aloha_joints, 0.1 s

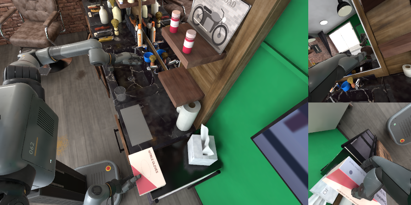R joints 13 66 -85 119 -47 -49 -72, 406 -153 967, 96 28 0, 0 0 -100, 46, tips 17 15 124, 26 77 125, 6 78 125, -15 78 121. L joints -28 62 29 126 -143 48 -127, 503 408 1181, 47 -4 -88, -80 -44 -41, 4, tips 71 -87 86, 29 -105 120, 6 -110 128, -18 -104 122. Torso joints 839. Camera 411 -299 1851, 18 54 -83, 96 -26 4
[-0.481, 1.081, 0.498, 2.192, -2.491, 0.846, -2.225, 0.04, 0.071, -0.087, 0.086, 0.029, -0.105, 0.120, 0.006, -0.110, 0.128, -0.018, -0.104, 0.122, 0.235, 1.159, -1.480, 2.077, -0.813, -0.864, -1.255, 0.48, 0.017, 0.015, 0.124, 0.026, 0.077, 0.125, 0.006, 0.078, 0.125, -0.015, 0.078, 0.121, 0.839]

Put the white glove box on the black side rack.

[-0.483, 1.080, 0.500, 2.192, -2.491, 0.844, -2.226, 0.04, 0.072, -0.087, 0.086, 0.029, -0.105, 0.120, 0.006, -0.111, 0.128, -0.018, -0.104, 0.122, 0.209, 1.120, -1.472, 1.947, -0.907, -0.805, -1.154, 0.33, 0.018, 0.030, 0.121, 0.025, 0.067, 0.124, 0.006, 0.073, 0.124, -0.015, 0.075, 0.121, 0.839]
